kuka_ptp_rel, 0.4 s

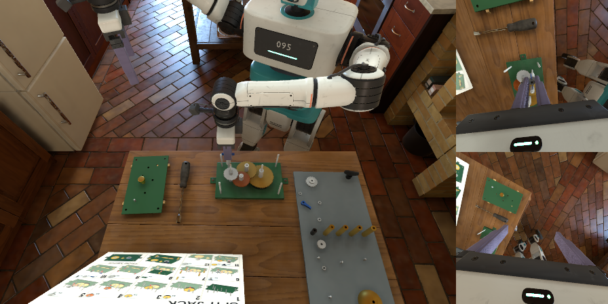R joints 147 47 -126 77 -57 107 -114, 450 -361 357, 0 0 -100, -68 -73 0, 128. L joints 109 4 -104 78 -68 82 8, 466 -29 142, 0 0 -100, -88 -47 0, 16. Torso joints 372. Base. Camera 844 210 812, -47 -30 -83, -49 87 -3

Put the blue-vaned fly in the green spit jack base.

R: PTP_REL {A1 0.04, A2 0.04, A3 0.00, A4 0.06, A5 0.00, A6 0.00, A7 0.03}
L: PTP_REL {A1 -3.95, A2 -0.25, A3 -2.55, A4 1.20, A5 -3.29, A6 -4.17, A7 1.17}
L: GRIP(0.0)
